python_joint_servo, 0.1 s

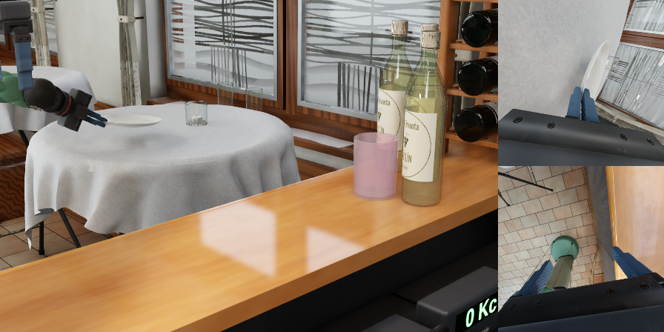R joints 7 110 16 131 -60 93 -137, 478 -430 1446, 0 0 -100, 0 -100 0, 110. L joints 85 46 -97 94 -154 51 -12, 1011 258 1171, 86 2 -51, 51 1 86, 4. Torso joints 867. Camera 36 -1532 1629, 62 73 -29, 76 -66 -1
right.servo_j([0.120, 1.921, 0.274, 2.289, -1.053, 1.620, -2.382])
right.gripper.move(0.110)
left.servo_j([1.480, 0.796, -1.692, 1.642, -2.685, 0.884, -0.210])
left.gripper.move(0.004)
torso.move(0.867)

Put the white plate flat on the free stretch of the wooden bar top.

right.servo_j([0.121, 1.920, 0.274, 2.289, -1.053, 1.620, -2.382])
left.servo_j([1.477, 0.797, -1.689, 1.646, -2.701, 0.883, -0.201])
left.gripper.move(0.000)
